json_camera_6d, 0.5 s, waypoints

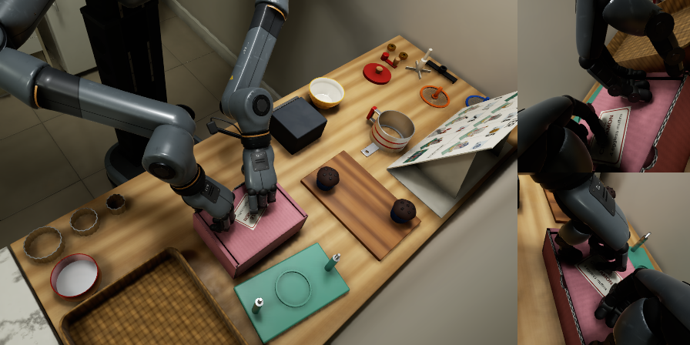R -108 83 809, -30 46 84, 92 36 13, 26, tips 17 26 124, 25 69 125, 6 69 125, -14 68 121. L -10 65 862, -1 63 77, -22 -76 61, 13, tips 15 -26 106, 26 -67 109, 6 -44 75, -13 -41 67. Base. Camera 819, 13 -55 -82
{"right": {"position": [-0.108, 0.083, 0.809], "rotation": [0.236, -0.812, 0.533, 0.925, 0.356, 0.133], "gripper": 0.026, "thumb": [0.017, 0.026, 0.124], "index": [0.025, 0.069, 0.125], "middle": [0.006, 0.069, 0.125], "ring": [-0.014, 0.068, 0.121]}, "left": {"position": [-0.010, 0.065, 0.862], "rotation": [-0.975, 0.165, -0.149, -0.222, -0.757, 0.615], "gripper": 0.013, "thumb": [0.015, -0.026, 0.106], "index": [0.026, -0.067, 0.109], "middle": [0.006, -0.044, 0.075], "ring": [-0.013, -0.041, 0.067]}, "base": [0.000, 0.000, 0.000]}

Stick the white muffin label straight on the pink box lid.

{"right": {"position": [-0.111, 0.090, 0.820], "rotation": [0.236, -0.821, 0.520, 0.919, 0.363, 0.156], "gripper": 0.033, "thumb": [0.017, 0.026, 0.124], "index": [0.025, 0.071, 0.125], "middle": [0.006, 0.079, 0.128], "ring": [-0.015, 0.068, 0.120]}, "left": {"position": [-0.015, 0.081, 0.865], "rotation": [-0.975, 0.162, -0.153, -0.222, -0.756, 0.616], "gripper": 0.015, "thumb": [0.019, -0.024, 0.110], "index": [0.026, -0.067, 0.109], "middle": [0.006, -0.044, 0.074], "ring": [-0.013, -0.040, 0.066]}, "base": [0.000, 0.000, 0.000]}
